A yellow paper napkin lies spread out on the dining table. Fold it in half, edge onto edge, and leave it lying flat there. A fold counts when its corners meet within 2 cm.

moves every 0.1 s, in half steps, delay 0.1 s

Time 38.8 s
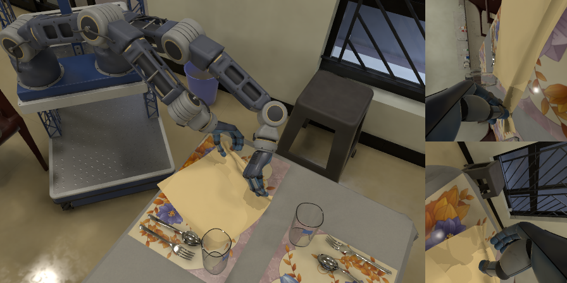C551 R520721423529585456579505561032t512517604i517562606m503561605r489562602e429643470 L540718383534577446579508561000t514466606i519457606m505463604r489462602e485654468

hold
hold
hold
hold
hold
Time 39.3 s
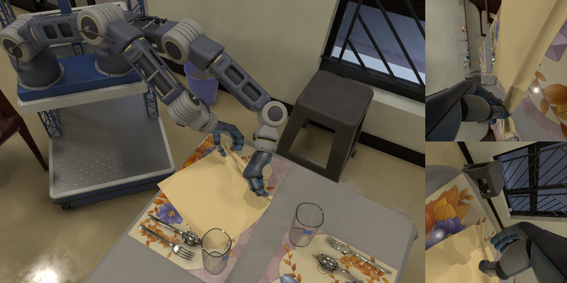C551 R520721423529585456579505561032t512517604i517562606m503561605r489562602e429643470 L540718383534577446579508561000t514466606i519457606m505463604r489462602e485654468

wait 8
R501506502
R505516504
R505524504
R502524503
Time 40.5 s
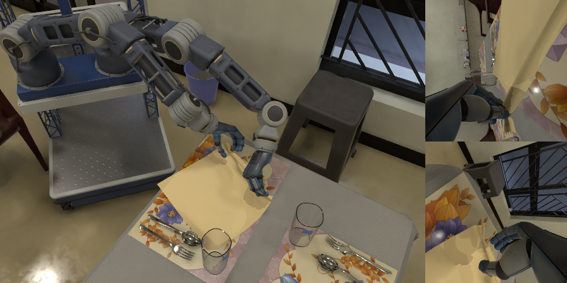C551 R521723423529585456579505561032t512517604i517562606m503561605r489562602e430644470 L540718383534577446579508561000t514466606i519457606m505463604r489462602e485654468

R498522501
R498516501
R498510501
hold
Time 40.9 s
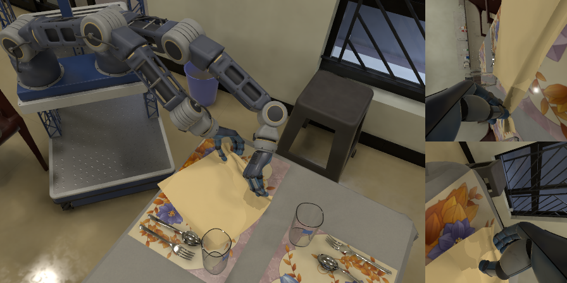C551 R521728424529585456579505561032t512517604i517562606m503561605r489562602e431647469 L540718383534577446579508561000t514466606i519457606m505463604r489462602e485654468

hold
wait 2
R497496499t500506500i500494500m500495500r500495500
R493496497
R492498495t500506500i500494500m500495500r500495500
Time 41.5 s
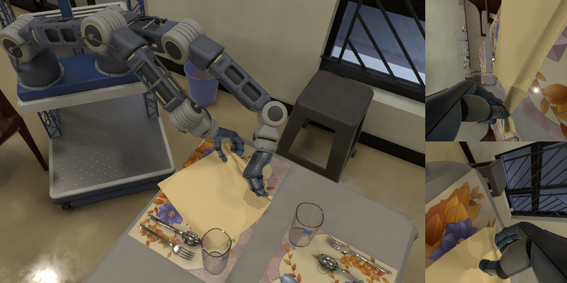C551 R521728423529585456579505561026t512520605i517559606m503559605r489559602e431648469 L540718383534577446579508561000t514466606i519457606m505463604r489462602e485654468

R493498497t500505500i500494500m500495500r500495500
R492498498i500494500m500495500r500495500
Rt500504500i500493500m500495500r500495500
R495498499t500504500i500493500m500495500r500495500
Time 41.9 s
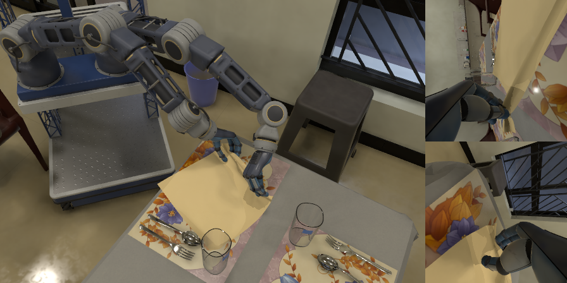C551 R519728423529585456579505561014t512525605i517551606m503552605r489553602e430647468 L540718383534577446579508561000t514466606i519457606m505463604r489462602e485654468

R495498499t500505500i500493499m500495500r500495500
R493498497t500505500i500493499m500495500r500495500
Rt500505500i500494499m500495500r500495500
R497496499t500505500i500495499m500495500r500495500
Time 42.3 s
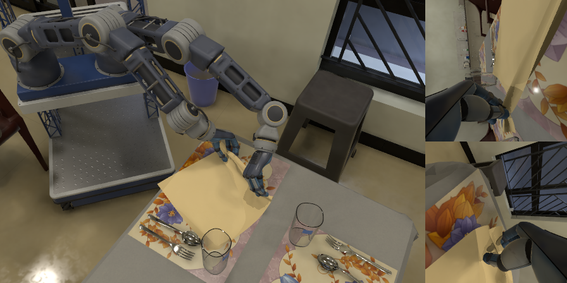C551 R519729422529585456579505561001t512531605i517543605m503546605r489547602e430647468 L540718383534577446579508561000t514466606i519457606m505463604r489462602e485654468

Rt500506500i500495499m500495500r500495500
Rt500507500m500494500r500495500
R497498502t500507499i500497499m500496499r500495500
Rt501512496i499495498m500496498
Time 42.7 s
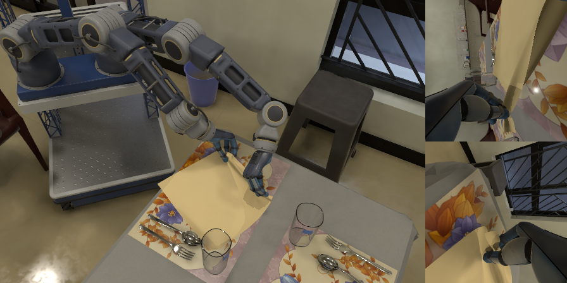C551 R519728422529585456579505561000t512532606i518541605m503541606r489541602e430647468 L540718383534577446579508561000t514466606i519457606m505463604r489462602e485654468

R498496501t502520494i499490496m501494497
R497488499t502524492i498488495m501493497
R493480500
R485468498502500496500
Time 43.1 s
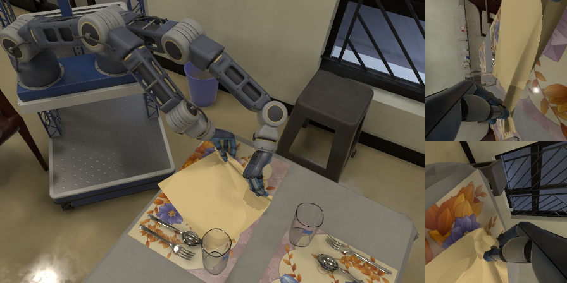C551 R518727421529585456579505561000t513534606i522539605m503540606r489538602e430646468 L540718383534577446579508561000t514466606i519457606m505463604r489462602e485654468

R478462495506500491500i494491496
R473460490511500487500
R472466489511500487500i496490495m501493496 L498496501
R480478491506500491500t504522492i501488495
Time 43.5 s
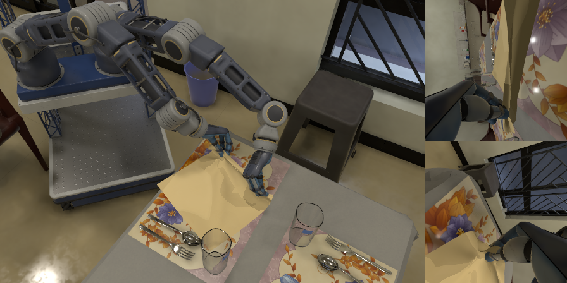C551 R514720420535585460579496561000t510534606i515542605m503540606r489538602e425639465 L540718383534577446579508561000t514466606i519457606m505463604r489462602e485654468

hold
hold
hold
hold
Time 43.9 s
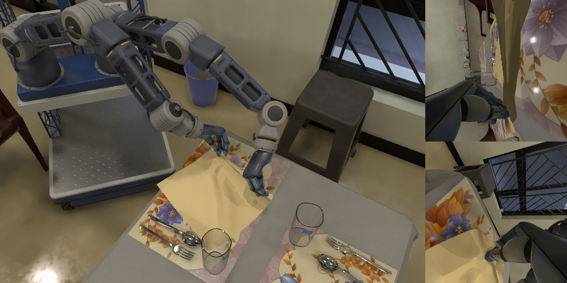C551 R513718419537585462579493561000t510534606i514542605m503540606r489538602e423637463 L540718383534577446579508561000t514466606i519457606m505463604r489462602e485654468

R498496501
hold
hold
hold
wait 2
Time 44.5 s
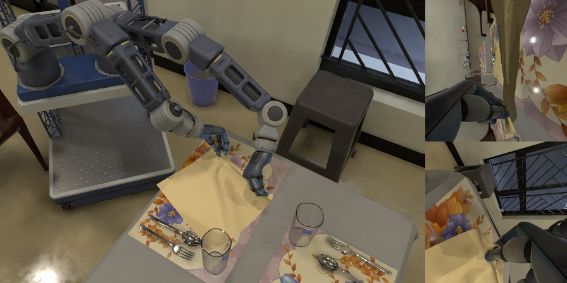C551 R513718419537585462579493561000t510534606i514542605m503540606r489538602e423637463 L540718383534577446579508561000t514466606i519457606m505463604r489462602e485654468

hold
hold
hold
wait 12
R480482491 L480482491e483484487
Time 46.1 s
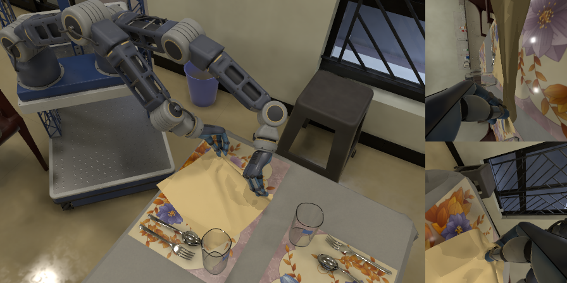C551 R513718419537585462579493561000t510534606i514542605m503540606r489538602e423637463 L540718383534577446579508561000t514466606i519457606m505463604r489462602e485654468

R462466476502500496500 L462466476501500497500e470466481
R442460462506500491500 L444460461503500493500
R431468455511500487500 L434466456508500490500
R422478449513500483500 L422476449509500488500
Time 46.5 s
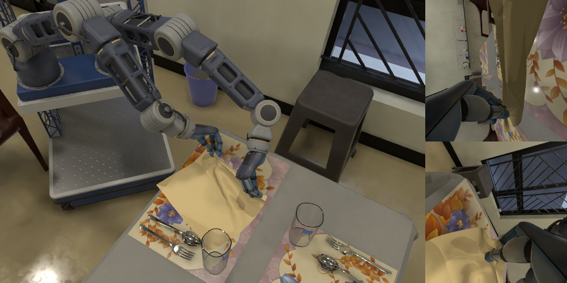C551 R506713414539585464579489561000t510534606i514542605m503540606r489538602e418632460 L533713379535577447579506561000t514466606i519457606m505463604r489462602e480647464

R420490448514500480500 L421486447510500485500
R422506449514500480500 L422502449511500487500
R425518449515500482500 L426514451511500487500m499502499
R432532457515500482500 L434530456511500487500
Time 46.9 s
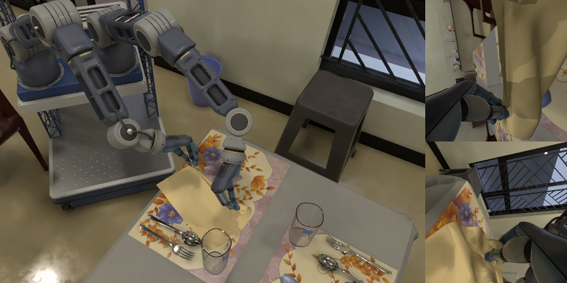C551 R490711403551582472576473559000t510534606i514542605m503540606r489538602e407630449 L518710367542577453579494561000t514466606i519457606m505466602r489462602e468640457

R441540461514500480500 L442538462508500486500t502467485
R454546470511500484500 L454544470507500489500
R463544478509500488500 L465542477506500491500
R477538486506500491500 L477536486503500493500e479524477
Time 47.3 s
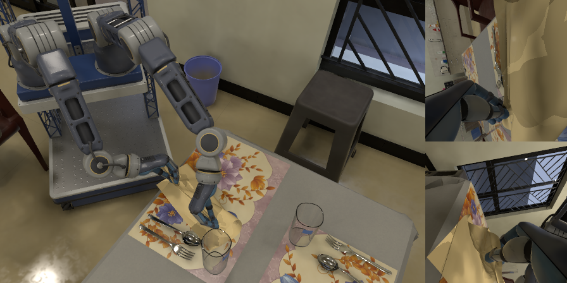C551 R478719394561577480572457555000t510533606i515541605m503541606r489538602e400638437 L506718359550576458578482560000t514466606i519457606m504467602r489462602e459643450

R486530492 L486526492502500496500
R495516499 L492514498
R496504500
hold
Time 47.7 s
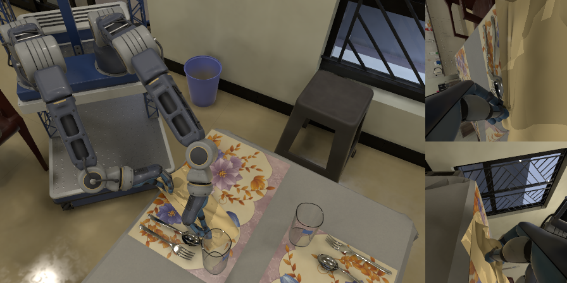C551 R475726392564575483570453554000t510534606i515541605m502541606r489538602e399644433 L502725356552576460577478559000t514466606i519457606m504467602r489462602e456646447

hold
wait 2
R501498502 L501498502
R502498503 L503498501
hold
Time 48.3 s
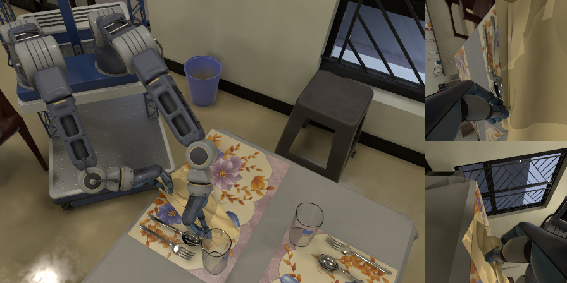C551 R475726392564575482570453554000t510533606i515541605m502541606r489538602e399644433 L502725356552576460577478559000t514466606i519457606m504467602r489462602e456646447

hold
L499498503
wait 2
R509488506502500499500 L504490502498500501500
R519478512502500496500 L508484505497500502500
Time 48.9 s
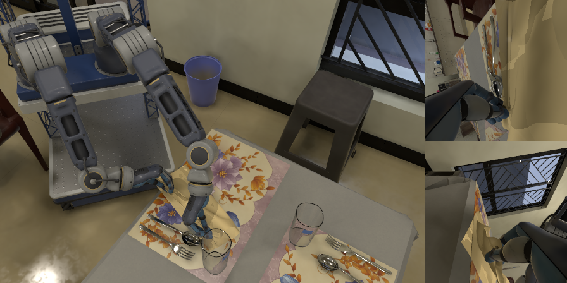C551 R475726392564575483570453554000t510533606i515541605m502541606r489538602e399644433 L503725356552576460577479559000t514466606i519457606m504467602r489462602e456647447

R526478517503500493500 L513482506497500502500
R529484517505500492500 L517486509498500504500
R531494516506500491500 L518494510498500504500
R526504517505500492500 L514500508498500504500
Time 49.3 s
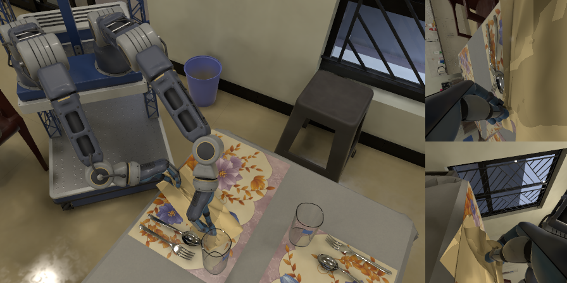C551 R481722395567573485568448552000t510533606i515541605m503541606r489538602e400644434 L506722358550576459578482560000t514466606i519457606m504467602r489462602e458646449

R513512511504500495500 L504508502
R501516502504500495500 L497512499498500501500
R493516497 L492512495
R491514496 L492508495
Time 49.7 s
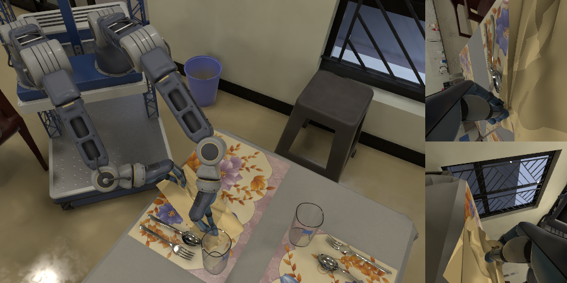C551 R484725397570571488566444550000t510533606i515541605m503541606r489538602e401648433 L507724358549576458578484560000t514466606i519457606m504467602r489462602e460647449

R495508499 L491504496
L496500500
hold
hold
hold
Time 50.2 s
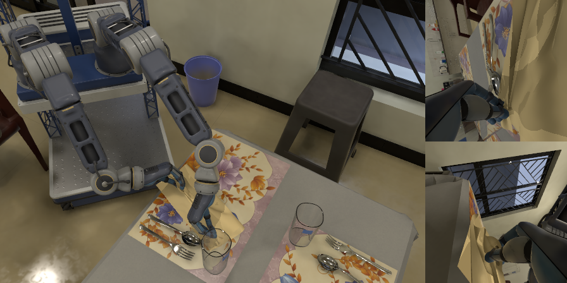C551 R483727396570570488566444550000t510533606i515541605m502541606r489538602e401650432 L506725357549576458578484560000t514466606i519457606m504467602r489462602e460648449

hold
L498498501
R497498499 L497498499
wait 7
R492498498
